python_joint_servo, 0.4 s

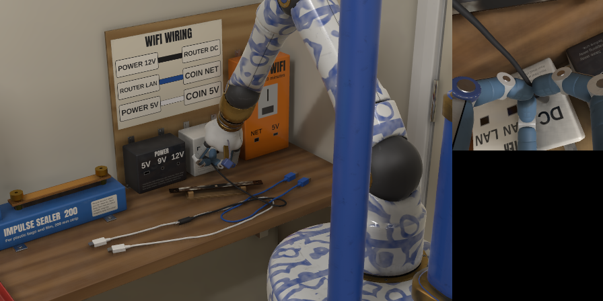R joints -6 37 0 108 34 4 -69, 631 69 45, 51 9 -85, 62 65 44, 1, tips 0 -3 133, 11 7 133, -9 4 131. Torso joints 500. Base. Camera -832 681 790, 83 -37 -41, -41 -91 -2
arm.servo_j([-0.112, 0.652, -0.006, 1.891, 0.592, 0.062, -1.212])
arm.gripper.move(0.001)
arm.move_thumb(0.000, -0.003, 0.133)
arm.move_index(0.011, 0.007, 0.133)
arm.move_middle(-0.009, 0.004, 0.131)
torso.move(0.500)
base.move(0.000, 0.000, 0.000)

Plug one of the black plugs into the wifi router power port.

arm.servo_j([-0.142, 0.686, -0.042, 1.827, 0.593, 0.094, -1.195])
arm.gripper.move(0.000)
arm.move_thumb(0.000, 0.009, 0.125)
arm.move_index(-0.003, -0.002, 0.123)
arm.move_middle(0.000, -0.001, 0.123)
